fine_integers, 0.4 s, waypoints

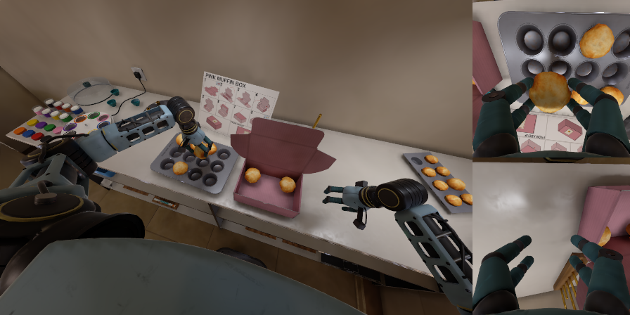R 429 -265 126, 24 17 -96, 0 99 17, 58, tips 18 -37 131, 19 37 131, -19 37 131, -19 -37 131. L 472 300 153, 10 -5 -99, 5 100 -5, 48, tips 18 32 131, 19 -32 131, -19 -32 131, -19 32 131. Base. Head 18 55. Camera 122 23 692, 54 18 -82, 31 -95 0
42936,-26457,12564,244,28897,2485,5750,1832,-3703,13130,1857,3667,13106,-1857,3720,13082,-1857,-3680,13070,47223,29993,15340,678,30394,-780,4832,1847,3202,13099,1857,-3250,13072,-1857,-3230,13122,-1857,3225,13071,0,0,0,3149,9593

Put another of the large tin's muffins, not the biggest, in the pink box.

42901,-26455,12575,243,28894,2481,5793,1832,-3670,13111,1857,3706,13093,-1857,3729,13068,-1857,-3707,13058,44858,18546,15513,400,30259,-1810,4554,1847,3155,13053,1857,-3049,13072,-1857,-3048,13118,-1857,3100,13045,0,-23,0,3153,9592
